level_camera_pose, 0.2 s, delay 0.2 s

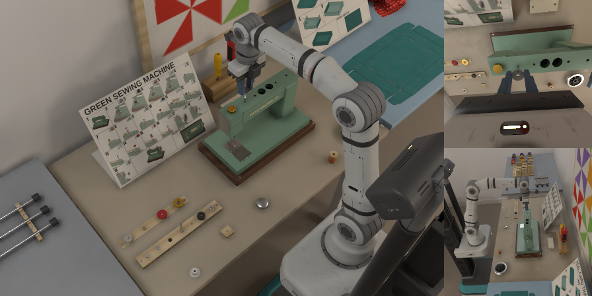R 76 1001 1001, 0 100 0, 76 0 66, 26. Base. Camera 2079, 0 79 61, 100 0 0
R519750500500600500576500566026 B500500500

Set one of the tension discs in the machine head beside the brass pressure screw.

R519752500500600500576500566000
